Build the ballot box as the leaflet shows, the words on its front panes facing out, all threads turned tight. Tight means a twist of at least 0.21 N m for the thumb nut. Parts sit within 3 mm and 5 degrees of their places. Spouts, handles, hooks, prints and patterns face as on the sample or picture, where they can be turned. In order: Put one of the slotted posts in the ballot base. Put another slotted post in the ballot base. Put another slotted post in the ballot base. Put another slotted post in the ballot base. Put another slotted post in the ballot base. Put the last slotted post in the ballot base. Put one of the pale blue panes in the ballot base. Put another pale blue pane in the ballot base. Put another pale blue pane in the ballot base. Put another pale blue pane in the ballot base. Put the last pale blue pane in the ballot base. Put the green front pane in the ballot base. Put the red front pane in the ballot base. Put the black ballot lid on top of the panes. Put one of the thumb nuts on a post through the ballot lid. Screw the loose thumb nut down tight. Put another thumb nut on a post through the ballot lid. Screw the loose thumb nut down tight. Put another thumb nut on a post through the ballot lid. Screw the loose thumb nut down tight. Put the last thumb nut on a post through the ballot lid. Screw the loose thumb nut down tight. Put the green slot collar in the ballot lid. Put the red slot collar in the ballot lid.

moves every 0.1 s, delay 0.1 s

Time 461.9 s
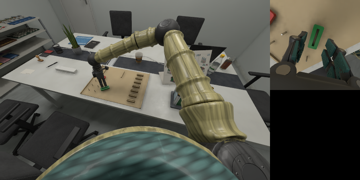C551 R431655396500600500541500409048e539549377 E485551

hold
R500500500
hold
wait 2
R501500500
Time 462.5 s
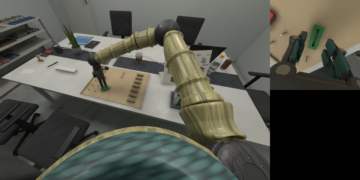C551 R431655396500600500541500409048e539549377 E485551

hold
hold
hold
R500506499
R500513499500501500500
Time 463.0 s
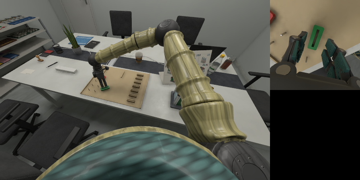C551 R431655396500600500541500409048e539550377 E485551

R500523499500502500500e496514502
R500528499e496519503
R500525499500501500500
R500516500
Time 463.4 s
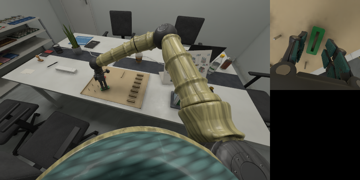C551 R431666396500600500540500408048e537556378 E485551

R500507500
R500502500
hold
R500500499501500500460
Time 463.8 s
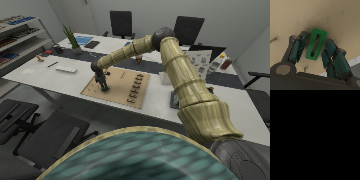C551 R431669396500600500539500408048e537557378 E485551

R500499499501500500460
R500499500500500500460
R500500500500500500469
hold
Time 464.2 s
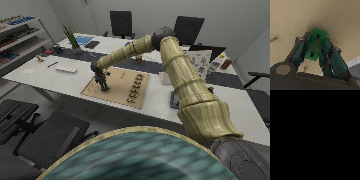C551 R431669396500600500539500408031e537557378 E485551

hold
hold
hold
R500494500
R500487500
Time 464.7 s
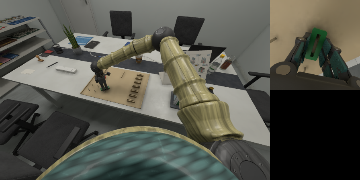C551 R431669396500600501539500408031e537556378 E485551

R500476500e505490499
R500467500
R500456500499501500500
R501448500499503500500e510471495
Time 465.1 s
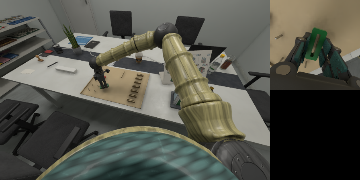C551 R431657396500600501539501408031e539548377 E485551

R507448498500504500500e515472495
R514449497500505500500e520471494
R523454496500506500500e528472493
R532460493499506499500e535474492
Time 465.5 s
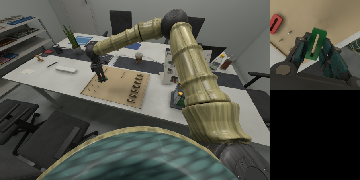C551 R436634395499600501533501406031e549535374 E485551

R541470492499507499500e542478492
R548479491500509499500e547482491
R552489490500509500500e550487490
R553496490499507500500e550493490
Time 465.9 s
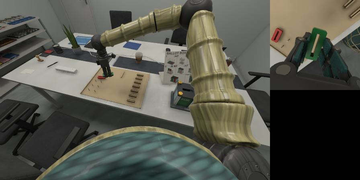C551 R454622391499600501522501402031e569526370 E485551

R554499490499506499500e550496489
R554501490499506499500e550497487
R554501489499506499500e550498484
R554501489500506499500e550500482
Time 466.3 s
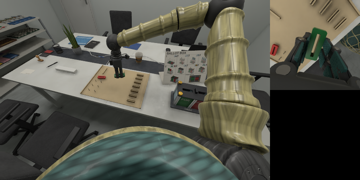C551 R477622387499600501512501401031e592525364 E485551

R553500489500506499500e550502480
R553500489499505499500e551503478
R553500490499505499500e550505476
R553501490500506499500e550509474
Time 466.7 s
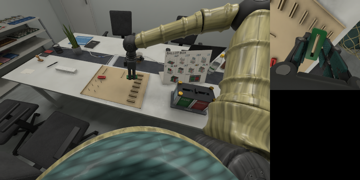C551 R501621382500600501504501400031e614526354 E485551

R553501490500506499500e552511471
R553500489500506499500e549513469
R553500489499506499500e549516466
R553500489499505499500e549520463
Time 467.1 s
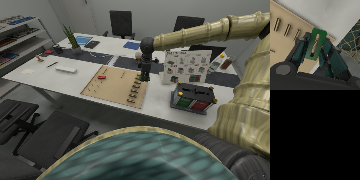C551 R524622377500600501495501400031e637533340 E485551

R553501490500505499500e547524461
R553500490500506499500e546527458
R553500489500506499500e544531456
R553500490500505499500e540536455
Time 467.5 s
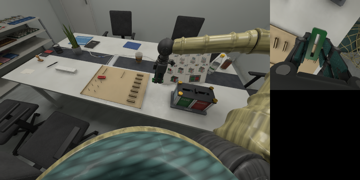C551 R547621373500600501486501401031e657545321 E485551

R553501490499505499500
R553501490499506499500
R552500490500506499500
R552501490500505499500
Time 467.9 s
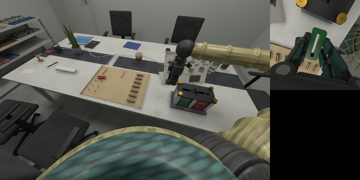C551 R570622368500600500478500402031e672565299 E485551

R552501490500504498500
R548501491500503498500
R538505492
R528510494499501499500
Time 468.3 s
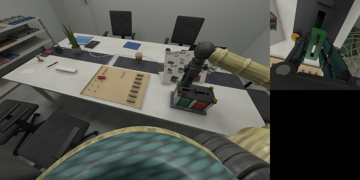C551 R592622364500600501473501404031e678587281 E485551

R516513497
R506512499
R501507500
R500502500
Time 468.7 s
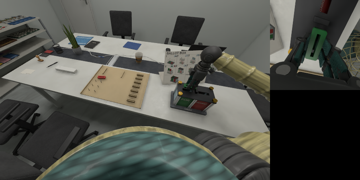C551 R598627363501600500472500404031e678591277 E485551

hold
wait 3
R499499500
hold
R499499500
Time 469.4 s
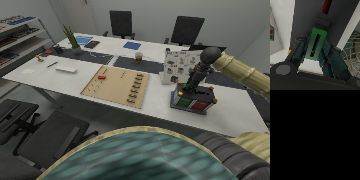C551 R598627363501600500472500404031e679591277 E485551

R499499500
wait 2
R499503499503500498500
R499507499505500496500
R499509498506500495500
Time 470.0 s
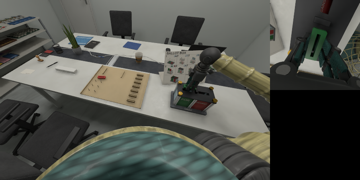C551 R598629363504600504472505404031e679592276 E485551

R499509498506500494500
R499508499504500496500
R499505500
R499503500
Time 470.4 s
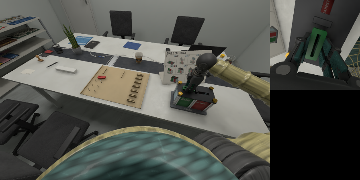C551 R598632362509599510472512405031e679592275 E485551

R499502498
R498501498
R498501498
R497501499
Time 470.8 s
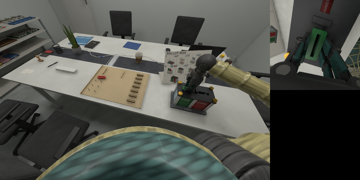C551 R597633362509599510472512405031e679592275 E485551

hold
R498501500498500502500
R499502501495500505500
R500502501494500507500
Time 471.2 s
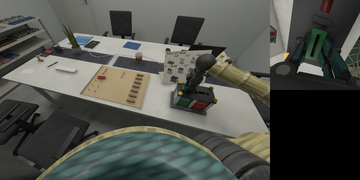C551 R597633362507600506472508404031e679591276 E485551

R500503501494500507500
R500504501496500504500
R499505500
R499506500
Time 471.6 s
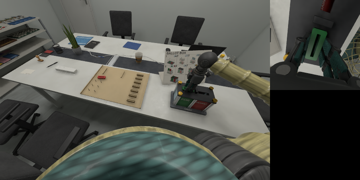C551 R598634363500600500472501404031e679592276 E485551

R500506500
R500506500
R500506500
R500507500
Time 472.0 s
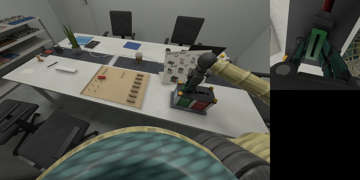C551 R598635363500600500472501404031e679592276 E485551

hold
hold
R500503500
R500501500500500500517
R500500500
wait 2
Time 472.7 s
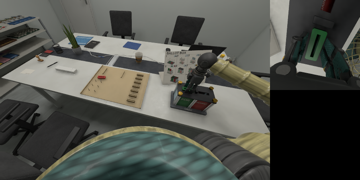C551 R598635363500600500472500404048e679592275 E485551

hold
hold
R500494500
R499487500
R495479501
